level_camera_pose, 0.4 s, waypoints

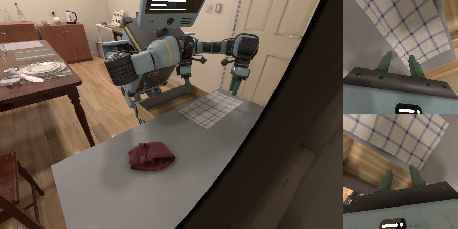R 89 362 728, 16 98 -13, -9 -11 -99, 46. L 314 361 712, -8 99 -10, 8 10 99, 46. Base. Camera 1253, 1 58 81, 100 -2 0
R522590432516598487491489401046 L579590428492599490508510599046 B500500500

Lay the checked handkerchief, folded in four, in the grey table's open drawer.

R533592437514598485450494413046 L575592414495600497550505586046
